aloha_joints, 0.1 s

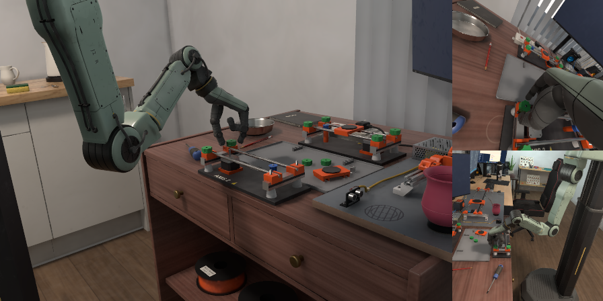R joints -30 5 117 -25 -95 40, 531 174 88, -2 1 -100, 95 -31 -3, 21, tips 19 28 149, 20 84 150, 8 53 86, -13 48 78. Torso joints 605. Base. Camera -92 -809 412, 50 81 -30, 84 -54 -6
[-0.518, 0.090, 2.034, -0.444, -1.665, 0.690, 0.19, 0.019, 0.028, 0.149, 0.020, 0.084, 0.150, 0.008, 0.053, 0.086, -0.013, 0.048, 0.078, 0.605, 0.000, 0.000, 0.000]

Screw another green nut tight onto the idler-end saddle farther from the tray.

[-0.518, 0.089, 2.034, -0.444, -1.665, 0.690, 0.18, 0.019, 0.028, 0.149, 0.019, 0.083, 0.150, 0.008, 0.053, 0.090, -0.013, 0.048, 0.080, 0.605, 0.000, 0.000, 0.000]
